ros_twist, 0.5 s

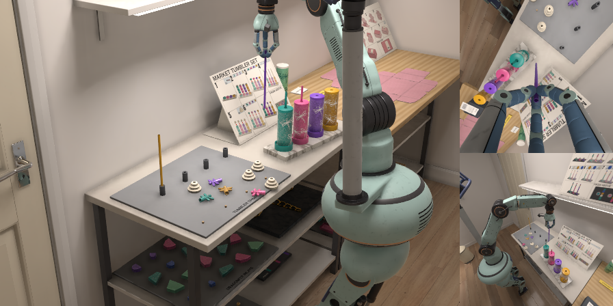R 505 -224 398, -2 3 -100, 99 11 -2, 2, tips 0 -9 146, 7 4 146, -9 5 146. Base. Camera -680 1596 1057, 53 -72 -44, -80 -59 0

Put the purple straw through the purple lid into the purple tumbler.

twist: {linear: {x: -0.066, y: -0.257, z: 0.056}, angular: {x: -0.05, y: 0.00, z: -0.50}}
gripper: {position: 0.000}
thumb: {thumb_x: 0.000, thumb_y: 0.000, thumb_z: 0.000}
index: {index_x: 0.000, index_y: 0.000, index_z: 0.000}
middle: {middle_x: 0.000, middle_y: 0.000, middle_z: 0.000}
cmd_vel: {linear: {x: 0.000, y: 0.000}, angular: {z: 0.000}}
